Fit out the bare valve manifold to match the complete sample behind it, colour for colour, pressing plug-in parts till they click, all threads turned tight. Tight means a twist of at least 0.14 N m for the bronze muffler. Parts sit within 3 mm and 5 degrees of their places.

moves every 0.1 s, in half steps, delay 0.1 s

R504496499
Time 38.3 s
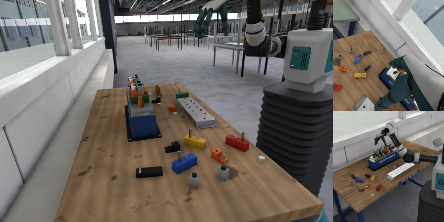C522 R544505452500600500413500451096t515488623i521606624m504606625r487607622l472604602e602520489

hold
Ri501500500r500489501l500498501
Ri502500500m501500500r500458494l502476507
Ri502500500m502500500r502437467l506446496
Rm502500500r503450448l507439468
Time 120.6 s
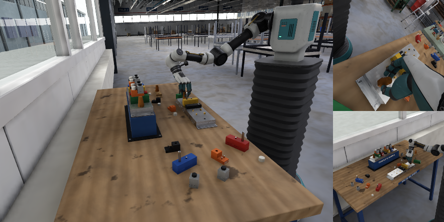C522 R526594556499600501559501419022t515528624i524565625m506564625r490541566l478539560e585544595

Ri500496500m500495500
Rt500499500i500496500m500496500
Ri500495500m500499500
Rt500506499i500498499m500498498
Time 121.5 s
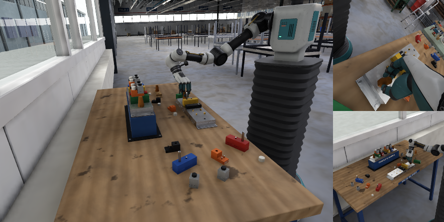C522 R526594556499600501559501419014t515529624i524559625m506558625r491541563l479539558e585544595

R503498500498582501500t501515496m500492497r500500497l500500498
R504496502498600501500t502517494i499491497m500491496r500501497l500500498
R504498502498606501500t502520494i499490497m499490496l500500498
R504498499500608500500t504521493m499489495r500501497l500501498
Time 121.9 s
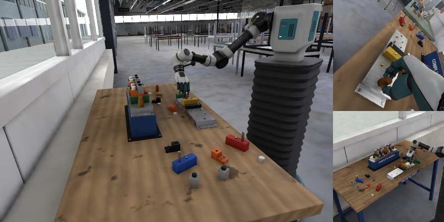C522 R526594556499600501516501401014t514529624i523559625m506558625r490541560l479539555e592553610

R506498498498606501500l500501498
R506498498498608501500i498490496m500488494r500501498
R506498498498608501500l500501499
R505498496500608500500
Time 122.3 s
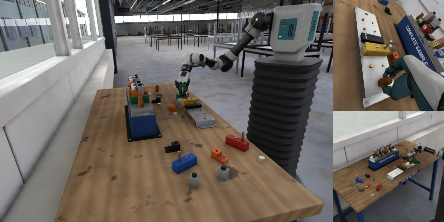C522 R526594556499600500446500416014t513530624i524559625m506559625r490542557l478540552e605561618

R505496496500608500500
R505496496500608500500
R506496495500608500500
R506496495502608499500
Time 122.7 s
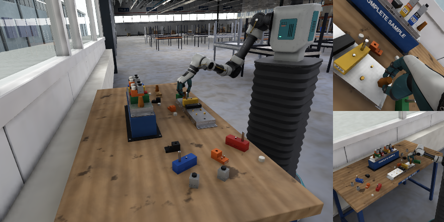C522 R526594557499600500403499475014t513530624i524559625m506559625r490542556l478541552e615569604

R505496494502608499500t507520494r499501499l500501499
R505496494500608500500
R505496494501608502500
R504496492500608500500
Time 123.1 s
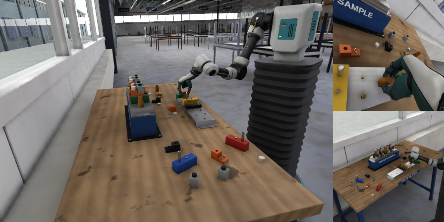C522 R526594557500600500411500546014t513531624i524559625m506559625r490543556l478542551e616568584

R502496493500596500500
R502496493500560500500
hold
hold
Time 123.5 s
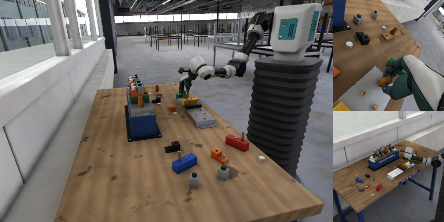C522 R526595557499600501454499589014t514531624i524560625m506559626r489543555l478542551e608560572

hold
Rt504513496i498493498m499491496
R502496496499498498500t501503499i500498499m500498499
Rt500498500i500501500m500502500
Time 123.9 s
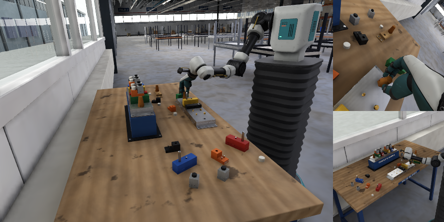C522 R526595557499600501456499590014t514531624i524560625m506559626r489543555l478542551e608559572

R502496499499492498500t500496500i500503500m501504500
R502496499499460498500t500494500i500506500m500509500r500500501l500500501
R503496500500422500500t501492500i500510499m500512499r500498504l501498504
R504498502500398500500t501495500i500508500r501497505l500499503
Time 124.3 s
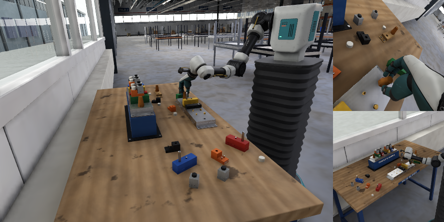C522 R526594556500600500446500584022t514527624i524564625m506564626r489543556l478542551e609561574

R505496504500394500500i499504500m500504500r500498506l501498505
R504496502498392501500m500500501l500500503
R502496499498394501500r500500502l500500503
R502496499498394501500m500499500r500500502l500500502
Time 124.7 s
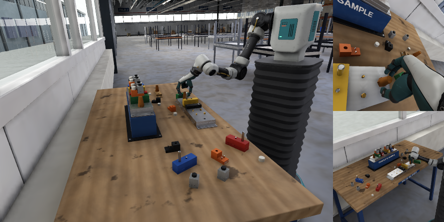C522 R526595557500600500404500529035t515522624i524571625m506573625r490540562l478540556e616569589

R502496499500394500500r500500502
R502496499500392500500r500500502l501500501
R502496499499392498500r500500502l501500501
R503496500497394500500
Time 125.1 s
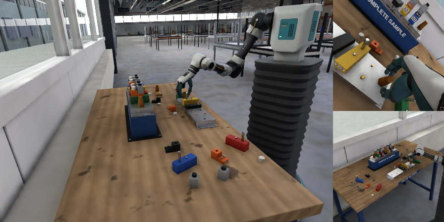C522 R526595557500600501410500457035t515522624i523571625m506572625r490540565l478540558e613568609

R503496500497394500500l500499501
R500496500499394498500l500499501
R500496500499392498500
R499496498498392497500
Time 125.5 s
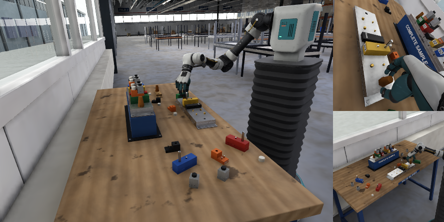C522 R527595557499600501461501408035t515522624i523571625m506572625r490540566l478539560e602559619

R502494499499394498500
R502494499499396498500
R503494498499400498500
R505494496500432497500
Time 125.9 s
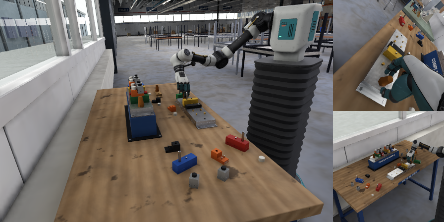C522 R526595557499600500532500405035t515522624i523571625m506572625r490540566l478539560e590550606

R506494498502468499500
R507496502502492499500
R505494504
hold
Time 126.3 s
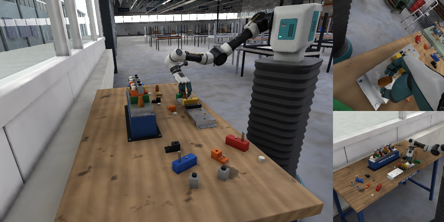C522 R526595556500600500559500420035t515522624i523571625m506572625r490540566l478539560e585544595

Rt500504501i500496501m500495500
hold
Rt500504500i500495500m500495500
Rt500506500i500493500m500495500
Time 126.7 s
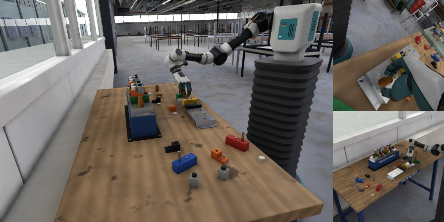C522 R526594557500600500559500420029t515524625i523568626m506568625r490540566l478539560e585544595

Rt500506500i500493500m500495500
Ri500494500m500495500
Rt500505500i500494500m500495500
Rt500502499i500497499m500499499
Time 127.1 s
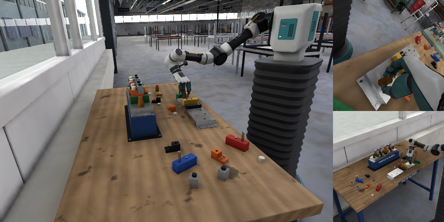C522 R526594557500600500559500420018t515530625i524562626m506563626r490540566l478539560e585544595

Rt501509497i499494498m500497498r500500499l501500499
Rt502518494i498491496m500493496r500500497l501500497
Rt503524491i498487495m499489495
Rr500500497l501500497
